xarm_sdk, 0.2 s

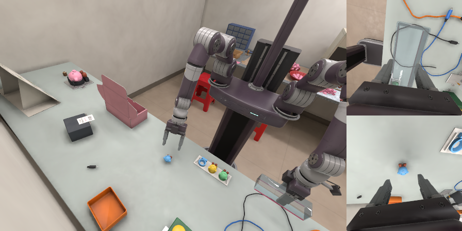R 496 -185 98, 40 15 -90, -33 95 1, 70. L 429 304 152, 0 0 -100, 100 2 0, 58. Base. Camera 941 71 739, -64 -40 -66, -60 79 12
right.set_servo_cartesian([496.3, -185.0, 97.6, 179.2, 25.6, -161.3])
right.set_gripper_position(636)
left.set_servo_cartesian([429.2, 304.1, 152.4, -179.9, 0.1, 91.0])
left.set_gripper_position(525)
base.move(0.0, 0.0, 0.0)

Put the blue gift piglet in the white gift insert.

right.set_servo_cartesian([496.4, -185.1, 98.3, 179.6, 25.7, -161.3])
left.set_servo_cartesian([429.0, 304.5, 152.5, -179.9, 0.1, 91.0])
left.set_gripper_position(437)
base.move(0.0, 0.1, 0.0)
